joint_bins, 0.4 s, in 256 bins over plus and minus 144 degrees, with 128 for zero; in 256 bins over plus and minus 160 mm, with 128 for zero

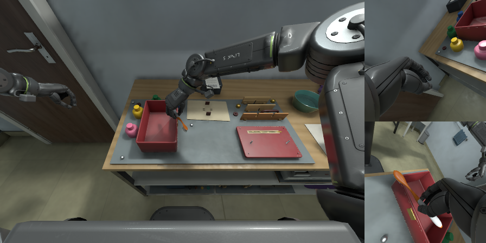R joints 114 15 -127 89 -25 47 97, 475 24 910, 9 -1 -100, -46 88 -5, 6, tips 13 29 105, 20 48 105, 5 47 105, -9 36 47, -18 35 43. L joints 78 87 -75 99 95 -57 -9, 496 438 944, 0 0 -100, -94 34 0, 3, tips 12 -32 105, 20 -47 105, 6 -47 105, -8 -33 56, -18 -33 50. Torso joints 647. Base. Head 0 52. Camera 129 2 1311, 61 0 -79, 0 -100 0

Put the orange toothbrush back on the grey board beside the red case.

128 125 132 132 123 130 125 0 128 128 128 128 128 128 128 128 128 128 128 128 128 128 128 128 128 128 128 128 128 128 10 128 128 128 128 128 128 128 128 128 128 128 128 128 128 128 128 128 128 128 128 128
